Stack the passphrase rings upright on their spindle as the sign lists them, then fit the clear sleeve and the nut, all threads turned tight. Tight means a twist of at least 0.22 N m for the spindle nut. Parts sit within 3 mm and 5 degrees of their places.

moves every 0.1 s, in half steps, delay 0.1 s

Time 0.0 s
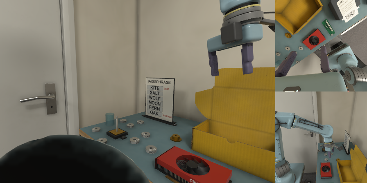C508 R562504323516599498530493405072e511424260

hold
B500503500
B500512500
B500525500
B500537500
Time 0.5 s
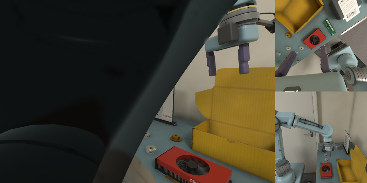C508 R558504327516599498530493405072e508424264

B500547500
B500553500
B501558500
B501560500
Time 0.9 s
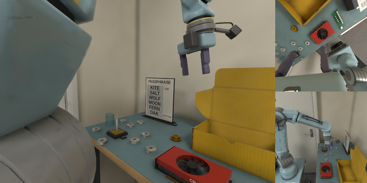C508 R542504344516599498530493405072e492424281

B500561499
B500557499
B500552500
B500542500
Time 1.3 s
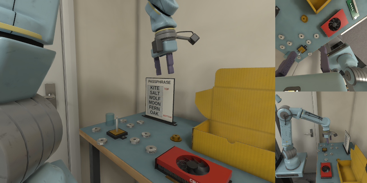C508 R525504362516599498530493405072e475424299

B500532500
B500522500
B500510500
hold
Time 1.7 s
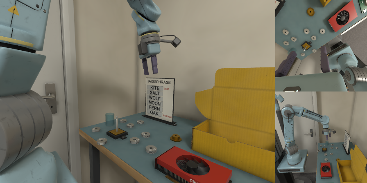C508 R518504370516599498530493405072e468424306

hold
hold
hold
R498500500506522501500
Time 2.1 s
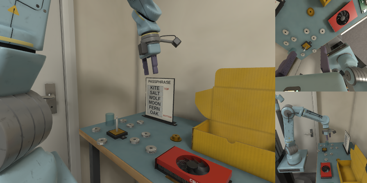C508 R518504369516599498530493405072e468424306

R495502503513548501500
R491504506517572505500
R491504506522590506496
R491504504524600505500
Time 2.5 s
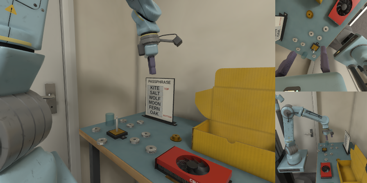C508 R517504370514599502488503401072e466424307

R491504504524600507495
R493504506522598510500
R493502506523602512500
R491502506521602514500
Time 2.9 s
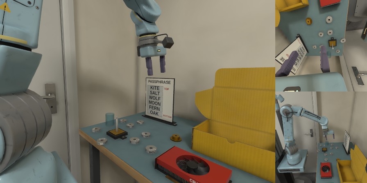C508 R515505371512599509422515439067e462424307

R491504506522598516496
R493504506520600518500
R491504504519600521500
R491504506519600521500
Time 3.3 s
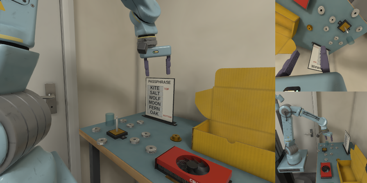C508 R513506373509598517402505521063e459423307

R493504506519600523497
R491504506519598525500
R491504506518598527500
R491502504518598529500
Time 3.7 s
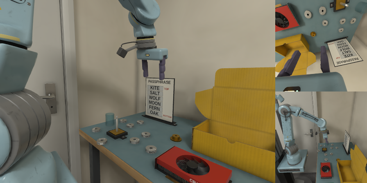C508 R511507374508597523438486577060e457423307

R493502506517596531497
R491504506515598534500
R491504506515598536500
R491504504516598538500
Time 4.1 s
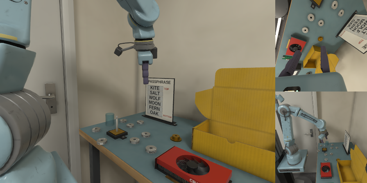C508 R509508375505595531521468592057e455423306

R493504504514594538497
R493504506514594540500
R493502506512592540500
R493502504513592542500
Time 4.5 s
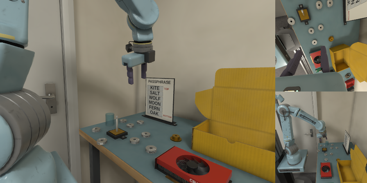C508 R507508376503592538584477549054e454423306

R491504504512584540497
R493502504509566533500
R496502503507544523500
R498502502502524512500
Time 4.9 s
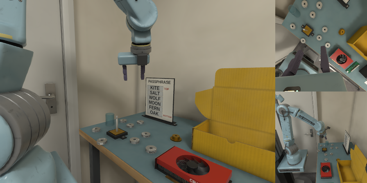C508 R506509377502590543600497503051e453423306

hold
R500500500500500500500
hold
hold
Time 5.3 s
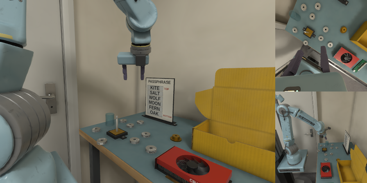C508 R505509377502590544600500496051e453423306

hold
R500506500
R500514500e498516500
R500526500e496530501
R500534500e496538501
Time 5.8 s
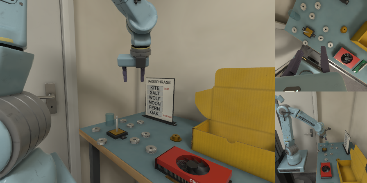C508 R505513377502590544600500496051e453426306

R500542500e502540500
R500552502e506542501
R498550502e504542501
R502546500e502542500
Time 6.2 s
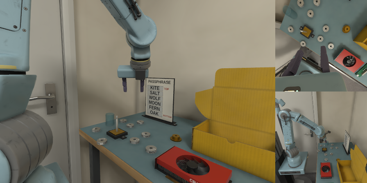C508 R505523377502590544600500496051e454435306

R500542498e500542500
R500542500e498540500
R500538500e496540499
R500538500e498540498
